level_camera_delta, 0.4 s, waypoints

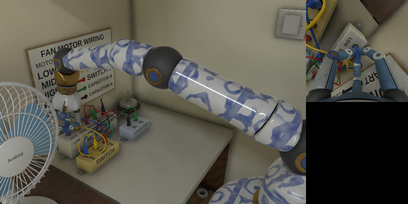R -294 491 790, -18 98 13, -90 -21 37, 6, tips 0 -11 145, 9 7 146, -9 6 145. Base. Camera 586, 0 45 89, 100 0 0

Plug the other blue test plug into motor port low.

R500516499500500499531t500529479i464478464m535478465 B500500500
